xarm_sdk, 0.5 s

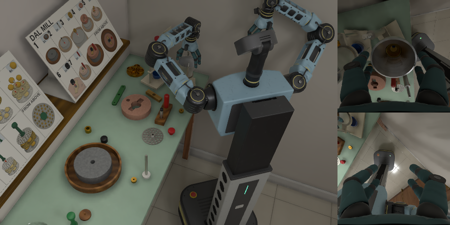R 342 -182 421, 0 1 -100, 9 -100 -1, 65, tips 19 -41 131, 19 41 131, -19 40 131, -19 -41 131. L 505 112 218, 0 0 -100, -75 -67 0, 102, tips 19 59 133, 19 -60 133, -19 -58 133, -19 58 133. Base. Camera -866 666 1386, 64 -22 -73, -27 -96 4
right.set_servo_cartesian([342.2, -181.8, 420.6, -179.7, -0.2, 5.1])
right.set_gripper_position(494)
right.move_thumb(18.6, -40.5, 130.9)
right.move_index(18.6, 40.6, 130.9)
right.move_middle(-18.6, 40.4, 130.6)
right.move_ring(-18.6, -40.7, 130.7)
left.set_servo_cartesian([505.4, 111.8, 217.7, 179.9, 0.2, -48.3])
left.set_gripper_position(778)
left.move_thumb(18.8, 58.8, 132.5)
left.move_index(18.6, -59.7, 133.1)
left.move_middle(-18.6, -57.8, 132.6)
left.move_ring(-18.6, 58.0, 133.0)
base.move(0.0, 0.0, 0.0)

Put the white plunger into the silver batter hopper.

right.set_servo_cartesian([341.7, -181.9, 420.7, -179.8, -0.2, 5.1])
right.set_gripper_position(496)
right.move_thumb(18.6, -40.7, 130.9)
right.move_index(18.6, 40.8, 130.9)
right.move_middle(-18.6, 40.2, 130.6)
right.move_ring(-18.6, -40.1, 130.8)
left.set_servo_cartesian([474.0, 132.7, 301.7, 180.0, -3.3, -20.2])
left.set_gripper_position(663)
left.move_thumb(18.3, 37.7, 131.2)
left.move_index(18.6, -64.5, 130.6)
left.move_middle(-18.6, -38.7, 131.3)
left.move_ring(-18.6, 41.3, 130.8)
base.move(0.0, -0.1, 0.0)
